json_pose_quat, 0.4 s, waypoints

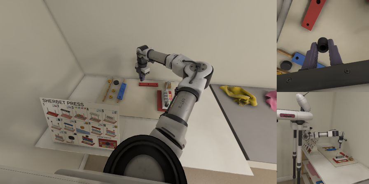R 829 53 940, 1 1 -100, -68 -73 -1, 22. Base. Head 7 50. Camera 246 9 1462, 64 8 -77, 12 -99 0
{"arm": {"position": [0.829, 0.053, 0.940], "rotation": [0.004, -0.931, 0.366, -0.003], "gripper": 0.022}, "base": [0.000, 0.000, 0.000], "head": [0.122, 0.871]}

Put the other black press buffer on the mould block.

{"arm": {"position": [0.807, -0.088, 0.986], "rotation": [0.000, -0.950, 0.313, 0.000], "gripper": 0.000}}
